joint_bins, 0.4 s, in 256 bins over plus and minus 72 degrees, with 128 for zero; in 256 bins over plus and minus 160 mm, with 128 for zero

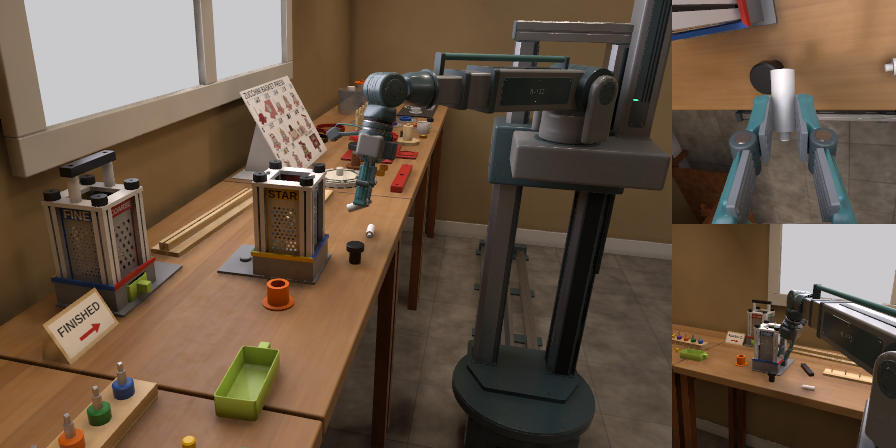R joints 48 93 52 52 6 -77 48, 482 -449 127, 26 -12 -96, -96 11 -27, 16. Torso joints 690. Base. Camera 1564 -240 508, -90 -22 -37, -24 97 2

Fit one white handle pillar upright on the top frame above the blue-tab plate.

137 134 169 169 175 100 159 24 128 128 128 128
